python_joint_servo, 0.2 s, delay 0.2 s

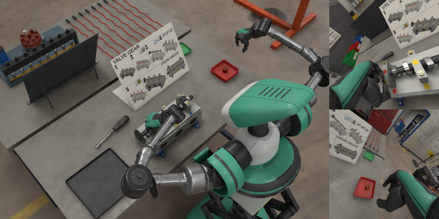R joints 114 87 -80 114 -103 86 -140, 472 -399 250, 0 0 -100, 97 -25 0, 23, tips 15 21 125, 15 73 125, 6 44 74, -10 40 66, -21 39 59. L joints 137 64 -117 139 71 -85 95, 417 197 154, -1 -1 -100, -93 -36 2, 8, tips 18 -31 106, 18 -63 108, 6 -43 74, -10 -40 66, -21 -39 60. Torso joints 227. Base. Camera -263 698 1404, 47 -38 -80, -65 -76 -2
right.servo_j([1.990, 1.515, -1.391, 1.992, -1.797, 1.493, -2.440])
right.gripper.move(0.023)
right.move_thumb(0.015, 0.021, 0.125)
right.move_index(0.015, 0.073, 0.125)
right.move_middle(0.006, 0.044, 0.074)
right.move_ring(-0.010, 0.040, 0.066)
right.move_little(-0.021, 0.039, 0.059)
left.servo_j([2.390, 1.124, -2.039, 2.426, 1.236, -1.490, 1.652])
left.gripper.move(0.008)
left.move_thumb(0.018, -0.031, 0.106)
left.move_index(0.018, -0.063, 0.108)
left.move_middle(0.006, -0.043, 0.074)
left.move_ring(-0.010, -0.040, 0.066)
left.move_little(-0.021, -0.039, 0.060)
torso.move(0.227)
base.move(0.000, 0.000, 0.000)

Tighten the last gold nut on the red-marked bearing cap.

right.servo_j([1.991, 1.516, -1.389, 1.992, -1.795, 1.494, -2.441])
right.move_ring(-0.010, 0.040, 0.065)
right.move_little(-0.021, 0.039, 0.060)
left.servo_j([2.378, 0.723, -2.063, 2.155, 1.620, -1.839, 2.540])
left.gripper.move(0.003)
left.move_thumb(0.017, -0.036, 0.106)
left.move_index(0.018, -0.058, 0.108)
